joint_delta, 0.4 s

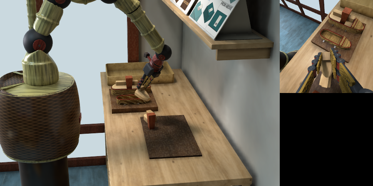R joints -18 28 49 68 41 58 39, 507 317 196, -38 46 -80, 77 63 0, 25. Torso joints 418. Camera 461 -1764 1006, 2 92 -38, 100 -2 0

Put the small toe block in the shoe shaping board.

R419596438411397631426488
